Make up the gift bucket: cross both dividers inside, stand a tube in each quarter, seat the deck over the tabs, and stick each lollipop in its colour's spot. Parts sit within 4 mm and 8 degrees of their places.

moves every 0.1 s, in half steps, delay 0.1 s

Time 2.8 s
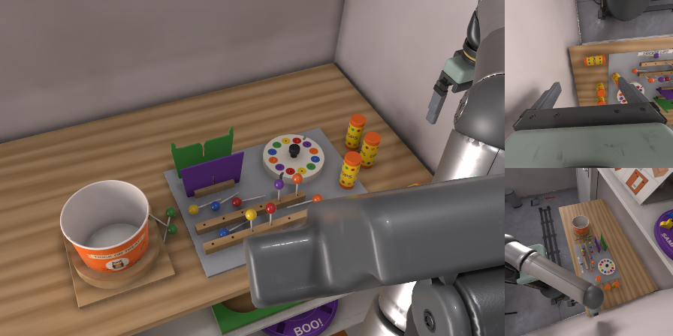C547 R607662442500600500408500460110e574592359

hold
R492502502500496500500
R478506503500492500500
R452514506500484500500
R427520512500476500500
R405526517500468500500
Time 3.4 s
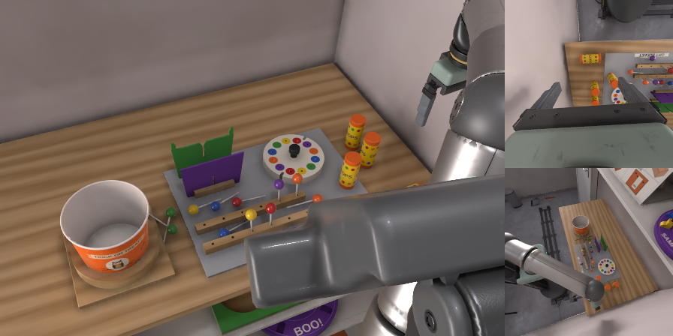C547 R597665444500600500414500450110e571591359

R391528520500462500460
R385530518500460500460
R383532518500460500460
R383532518500460500460
R383532520500460500467
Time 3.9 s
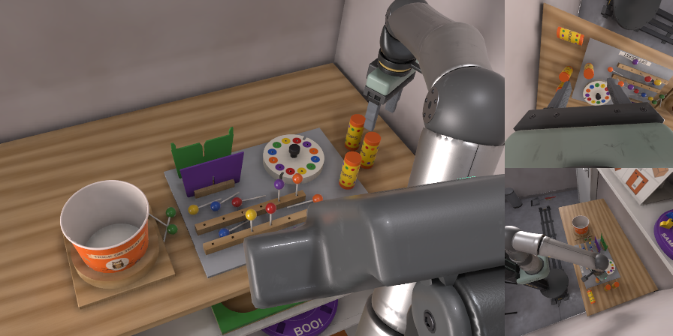C547 R568673448500600500435500424055e565591361

R383532520500458500500
R385532518500458502500
R385532520500460502500
R385532520500460500500
R381532520500460500500
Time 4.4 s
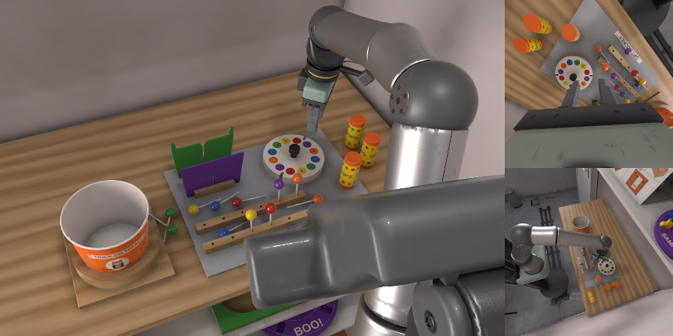C547 R533683454500600500474500403036e556596372

R383530518500460500500
R385532518502460502500
R385532520502460502500
R383530520500460500500
R383532520500460500500e451556551
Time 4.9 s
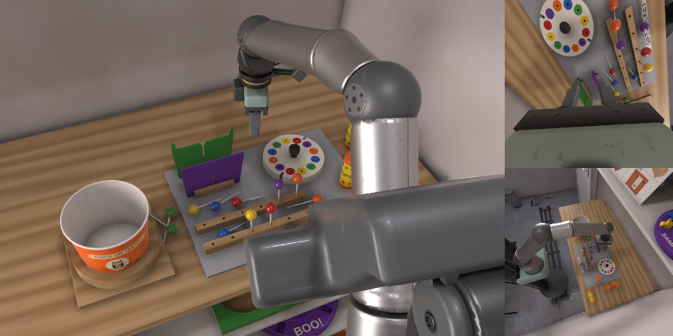C547 R500691459500600500512500401036e543607384

R393536517500462500500
R409538515502468500500
R429540512502476502500
R454540506500484502500
R480534505500492500500
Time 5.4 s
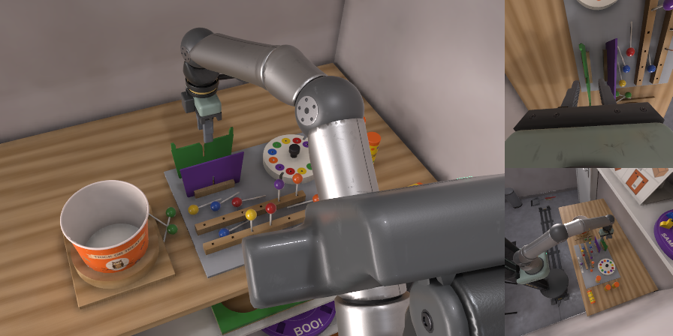C547 R478702463500600500539500408036e531621394

R492524502
R500512500
R502504500
hold
hold
hold
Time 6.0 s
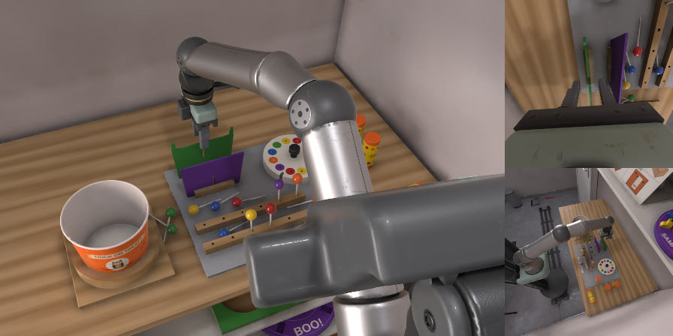C547 R477705463500600500540500408036e531622394

R500508500
R502516500
R502526500
R504532500
R502530502
R502520502500500500464
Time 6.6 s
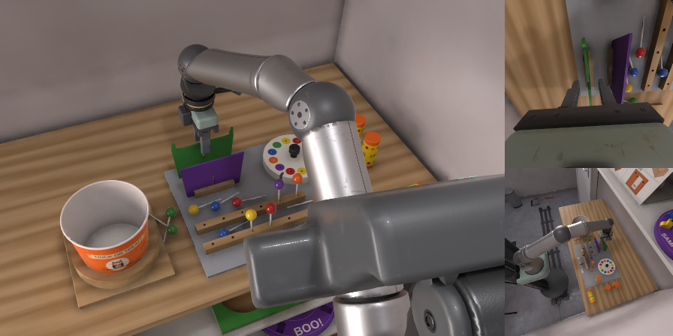C547 R477711463500600500540500408036e531625396

hold
R500502500
hold
R500498500
R500490500
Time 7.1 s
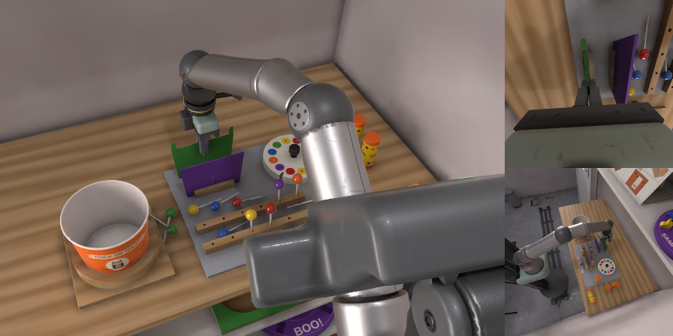C547 R477713463500600500540500408004e530625396

R500476500
R500454500
R500436500
R500420500
R498412498
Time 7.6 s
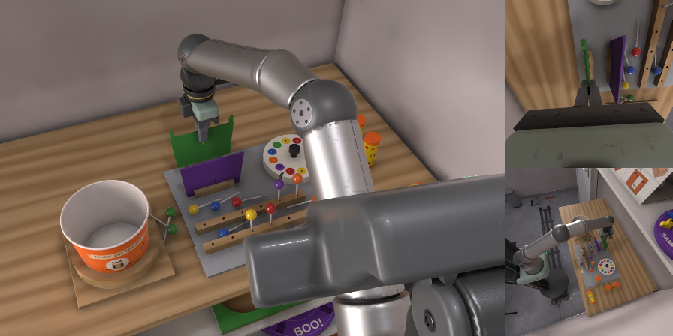C547 R477699463500600500540500408004e531620393

R493416490500508500500
R485426479500516500500
R472438461500528500500
R461450446500540500500
R453462436500548500500
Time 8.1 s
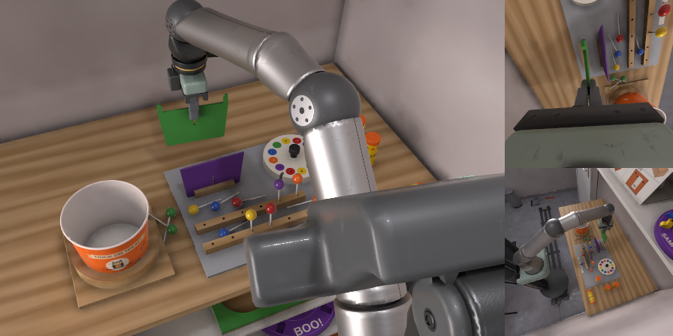C547 R472680455500600500519500402004e529611385

R448470431498554500500
R446478425498556500500
R444482423500556500500
R444490421500558500500
R442496421500558500500
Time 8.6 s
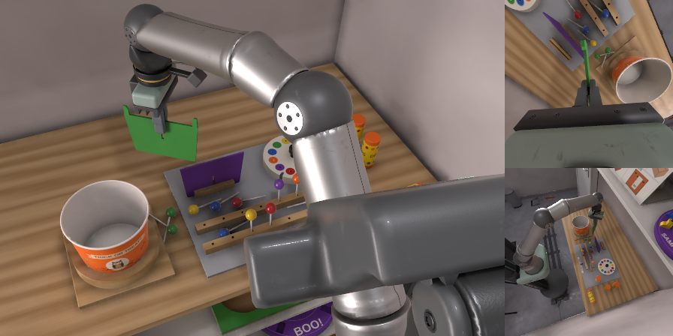C547 R457674434500600500467500406004e522602372

R444500423500558500500
R444502421498558500500
R444502421498558500500
R444502425500556500500e476492469
R448500431500550500500
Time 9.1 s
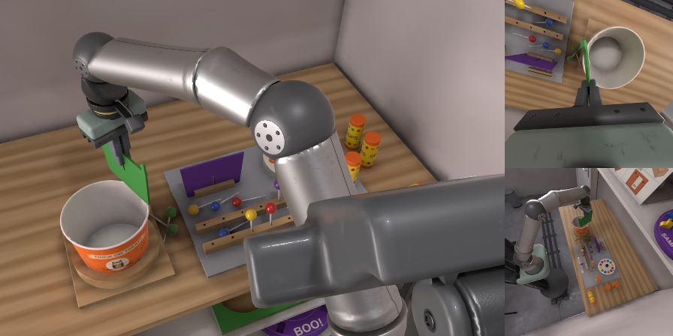C547 R443674414500600500425500433004e516599364

R457500440500542500500
R470502457500530502500
R483502475500520502500
R491500488498510500500
hold
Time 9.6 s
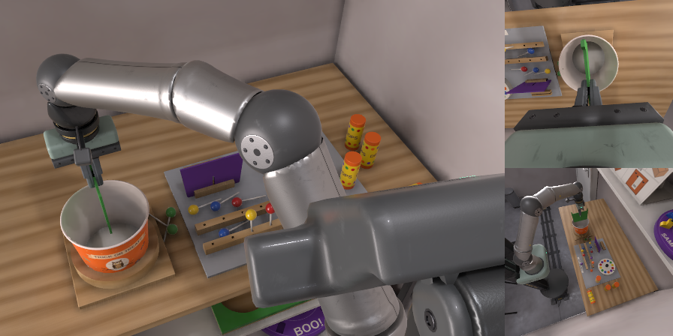C547 R434674402500600500409500459004e511598357

R500500500500500500500
hold
hold
hold
R502512502
R502530504502502500500
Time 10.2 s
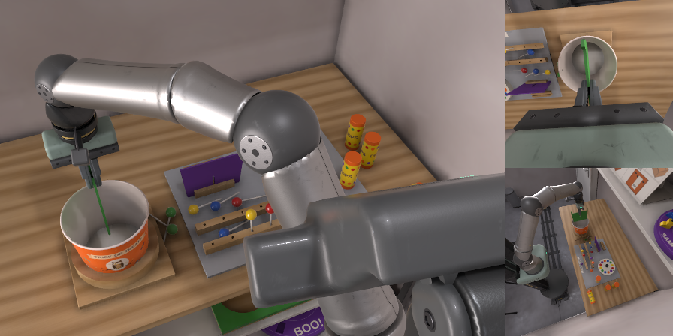C547 R434674402500600500409500459004e511598358

R502554504
R502570500
R500580500
R500582500
R500578500
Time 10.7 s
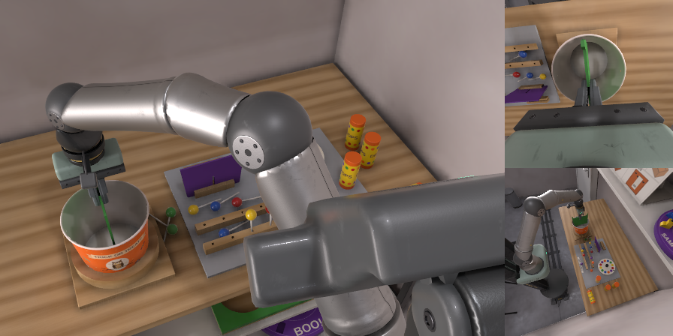C547 R434690402500600501408500460004e508600360

R500568500
R500550500
R500532500
R500518500
R500510500
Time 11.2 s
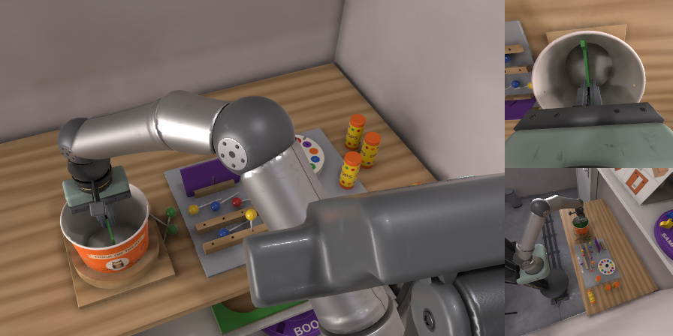C547 R434706402500600501408500460004e504605363

R500506500500500498500
hold
hold
hold
R500498500500500500521
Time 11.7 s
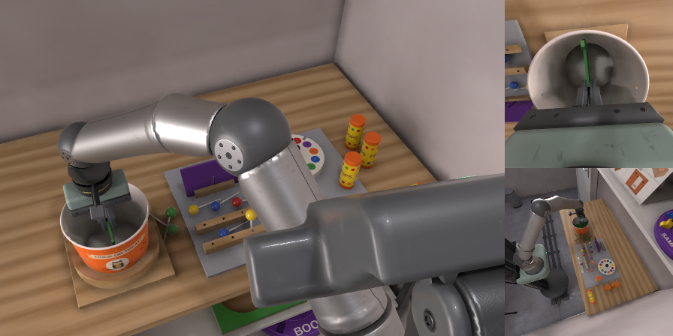C547 R434708402501600501408501460004e503606364

hold
hold
hold
R500494500
R500484500
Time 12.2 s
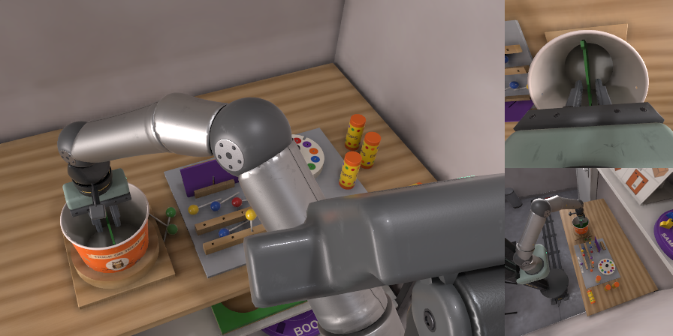C547 R434707402501600501408501460025e504606363

R500466500
R500446500
R506434506500496500500
R517434513500488500500
R529450525500476500500
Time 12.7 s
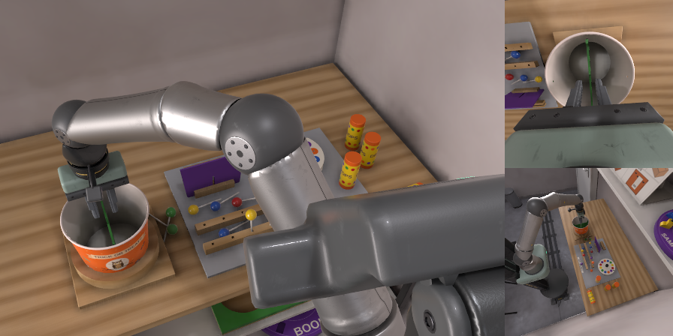C547 R436693404500600501410501456025e508601361

R544472538500462500500
R557492551498452500500
R565504557498446500500
R569510561500444500511e546502534
R569510561500442500500
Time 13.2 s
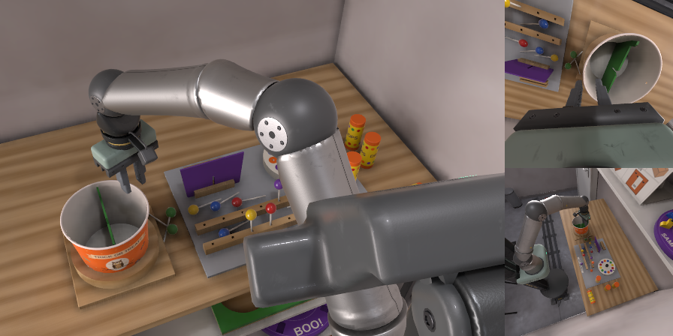C547 R449690416500600500434500425025e517599365

R569510561500442500500
R569512561500442500500
R569514561500442498500
R569516561500442498500
R567516559500442500500
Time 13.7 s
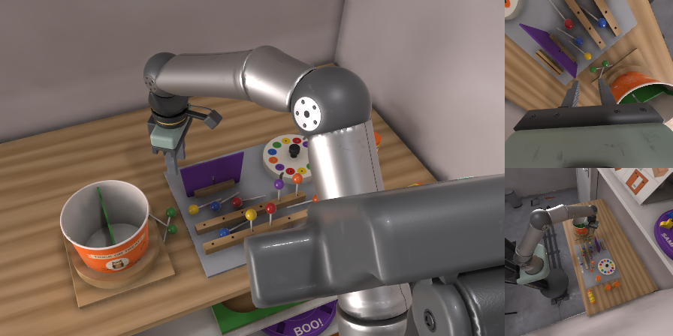C547 R470694434500600500490500401036e531602376

R567516559500442500500
R563520557500446500500
R554526547500454500500
R540532536500466500500
R525534523500480500500
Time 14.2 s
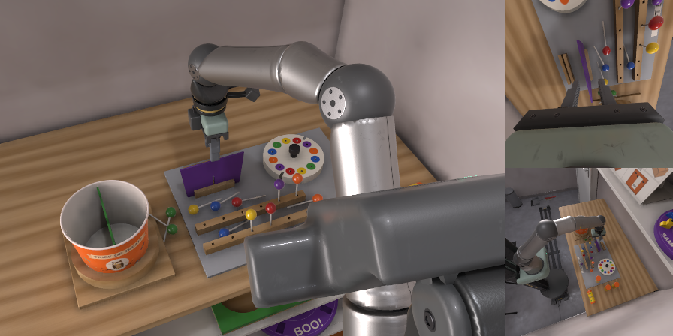C547 R486700448500600500535500406036e540607384

R513530511500490500500
R504522502502496500500
R500514500
R500506500500500500500
hold
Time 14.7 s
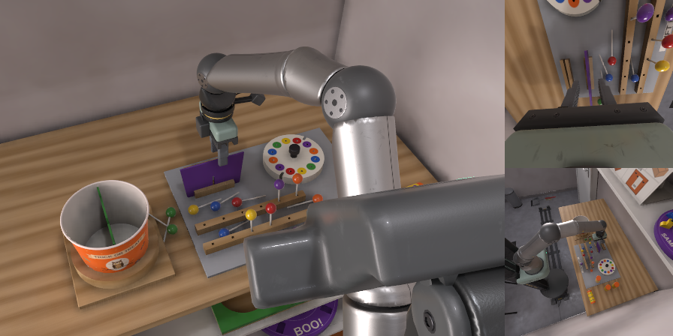C547 R488705450500600500540500408036e540610386

hold
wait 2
R500506500
R500516500
R502526502
R502532502
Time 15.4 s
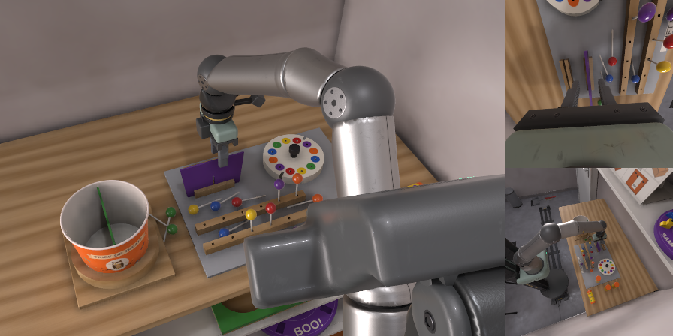C547 R488707450500600500539500408036e540610387

R502528500
R500518500500500500464
R500508500
hold
hold
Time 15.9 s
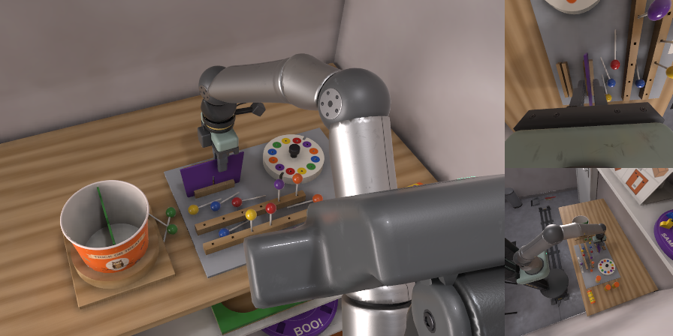C547 R488713450500600500539500408003e540612389

R500498500
R500488500
R500474500
R500454500
R500434500
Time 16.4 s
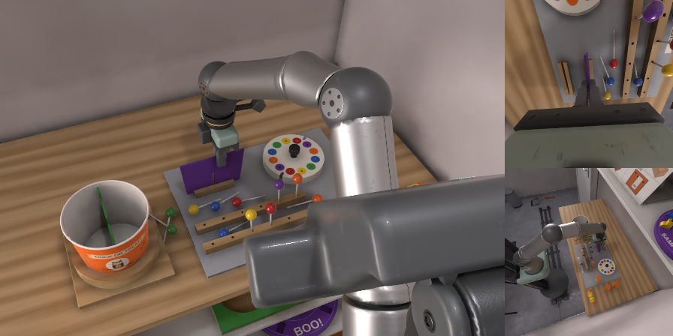C547 R488707450500600500539500408003e540610387

R500416500
R498408498
R487412489
R475420475e499476474
R454434458
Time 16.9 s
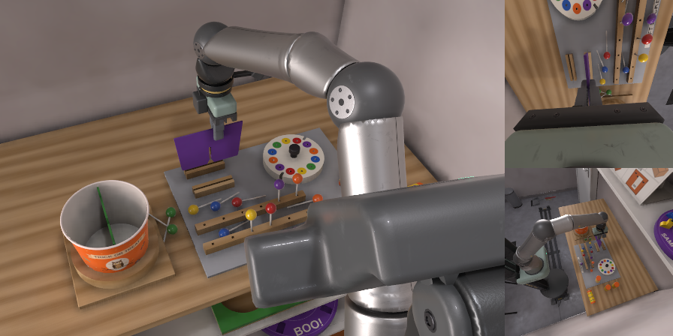C547 R485684447500600500539500408003e541603379

R439446443
R424460432
R418472426
R416484422
R414492420
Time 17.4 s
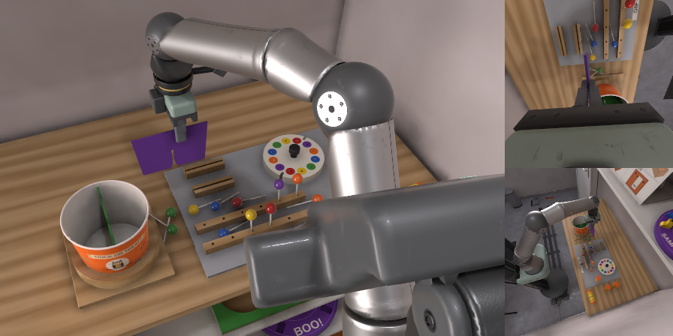C547 R465674428500600500539500408003e533598371

R414498420
R414502422
R420502428
R431502437
R452502454
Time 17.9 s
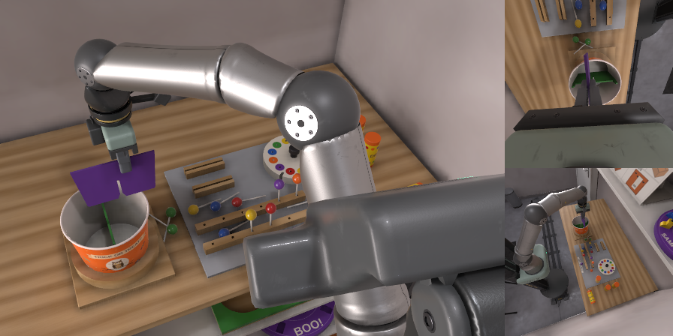C547 R443674408500600500539500408003e521598367

R471502471
R487500489
hold
hold
R500500500500498500500
hold
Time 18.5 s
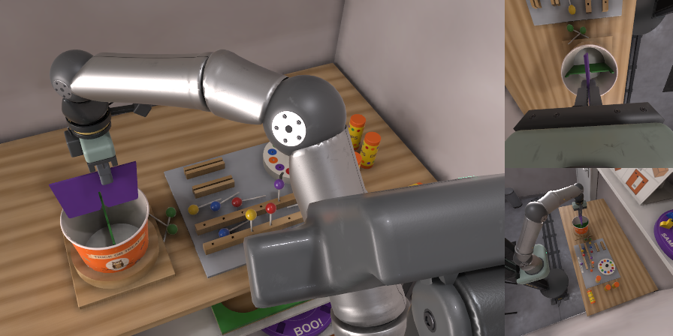C547 R439674404500600500540500408003e519599366

hold
hold
R500510502
R500520502
R500536500
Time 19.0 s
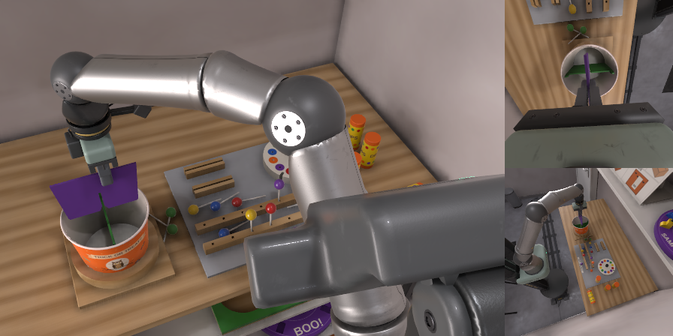C547 R439676404500600500540500408003e519599367

R500550500
R500562500
R500564500
R500560498e493518518
R500554500502498500500e493516518
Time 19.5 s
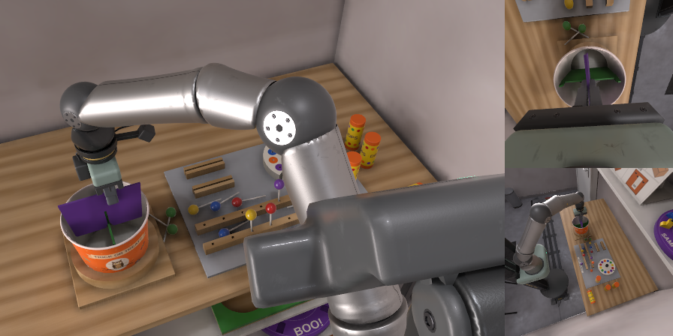C547 R439690404500600500540500408003e517602369

R500548500
R500544500500500500500
R500540500500502500500
R500540500
R500534498
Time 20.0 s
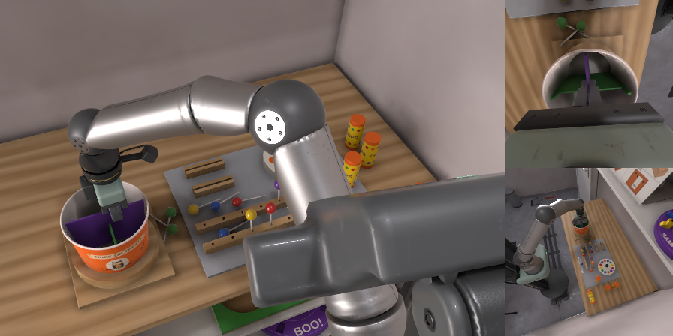C547 R439704404500600500540500408003e514607374

R500528500
R500520500
R500512500
R500506500
hold
